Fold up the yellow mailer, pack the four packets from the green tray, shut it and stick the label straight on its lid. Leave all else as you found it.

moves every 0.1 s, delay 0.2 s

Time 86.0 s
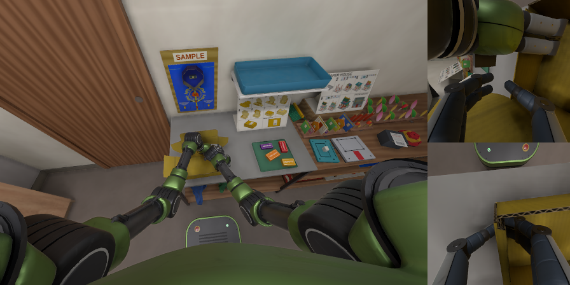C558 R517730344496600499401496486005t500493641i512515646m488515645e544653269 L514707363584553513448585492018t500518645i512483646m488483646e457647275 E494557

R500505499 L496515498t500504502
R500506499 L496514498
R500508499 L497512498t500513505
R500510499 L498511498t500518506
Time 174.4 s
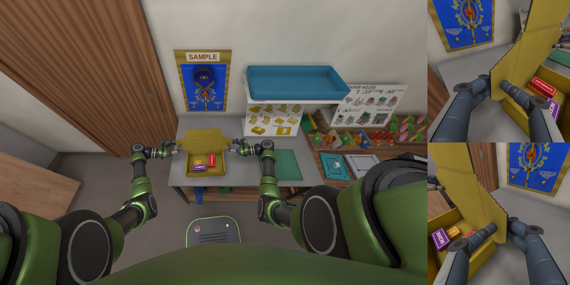C558 R528694371431538562567500574001t500489645i512505645m488509647e561654267 L447694368563537568573500432001t500511644i512495646m488489646e434650266 E494557

R493499479502517502500 L509499479502482498500
R489500476502520502500 L514499477502480498500
R486500477503521502500 L517500478503479498500
R483501479503521502500t500507497i500491496m500487495 L519501481504479498500
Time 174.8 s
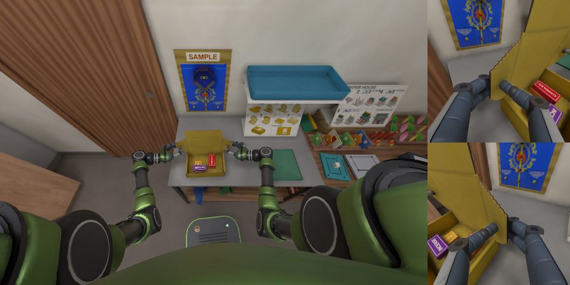C558 R526694365446535577582500557000t500492643i512507646m488510647e558656251 L449694362547535581587500450000t500508643i512494646m488489646e441655251 E494557

R482502482504521502500 L520502484504479498500t500494498i500510495m500510496
R481504484505520503500i500489495m500489496 L521504485505480498500
R481506484507519503500 L521506485507481498500
R483509482509517503500m500493497 L520510483509482498500i500511495m500506497
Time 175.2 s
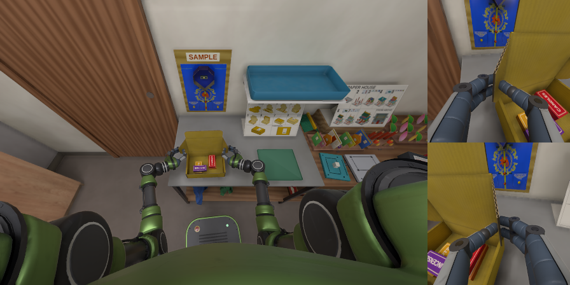C558 R520695359467530590594500534000t500491644i512507646m488506646e557655234 L455695357525530592597500474000t500508644i512493646m488492645e449656232 E494557

R486515480511515503500 L516515482512485498500
R492522478514511503500 L510522479514488498500
R497528477516508503500 L504528478516492498500m500504499
R502529481515505502500t500510496i500491497 L500528482515495499500
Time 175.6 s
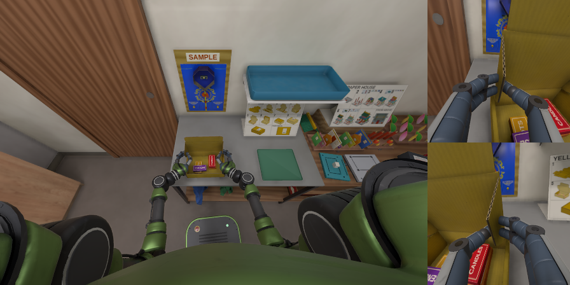C558 R516699354483514598599501517000t500490645i512507645m488506646e562653228 L460699351508514599600500492000t500509644i512494645m488493645e450654221 E494557

R503524487512503501500 L498523488512497500500
R502515494507502500500i500490497m500494498 L498514495508499500500
Lt500491496m500505498
L500502500501500500500
